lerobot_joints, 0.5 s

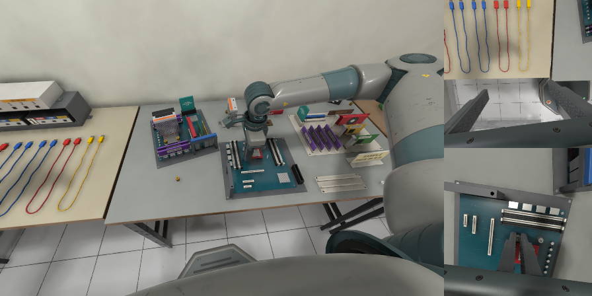R joints 90 44 -101 126 -97 81 -1, 475 -185 38, 0 0 -100, 100 -10 0, 10. L joints -2 116 14 114 -62 89 -151, 426 492 306, 0 0 -100, 3 -100 0, 128. Torso joints 626. Base. Head -12 52. Camera 128 -14 564, 60 -12 -79, -20 -98 0
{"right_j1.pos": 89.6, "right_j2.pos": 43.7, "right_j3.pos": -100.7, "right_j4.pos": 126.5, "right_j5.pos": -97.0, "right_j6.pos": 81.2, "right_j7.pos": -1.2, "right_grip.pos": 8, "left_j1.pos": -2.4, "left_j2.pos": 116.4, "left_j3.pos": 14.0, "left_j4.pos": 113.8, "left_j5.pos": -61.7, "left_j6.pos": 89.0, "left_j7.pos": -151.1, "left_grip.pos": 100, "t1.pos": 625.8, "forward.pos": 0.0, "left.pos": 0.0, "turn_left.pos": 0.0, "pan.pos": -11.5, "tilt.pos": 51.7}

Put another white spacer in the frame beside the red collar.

{"right_j1.pos": 88.2, "right_j2.pos": 43.6, "right_j3.pos": -101.4, "right_j4.pos": 126.3, "right_j5.pos": -99.1, "right_j6.pos": 80.7, "right_j7.pos": -0.8, "right_grip.pos": 15, "left_j1.pos": -2.4, "left_j2.pos": 116.4, "left_j3.pos": 14.0, "left_j4.pos": 113.8, "left_j5.pos": -61.7, "left_j6.pos": 89.0, "left_j7.pos": -151.1, "left_grip.pos": 100, "t1.pos": 625.9, "forward.pos": 0.0, "left.pos": 0.0, "turn_left.pos": 0.0, "pan.pos": -11.5, "tilt.pos": 51.7}
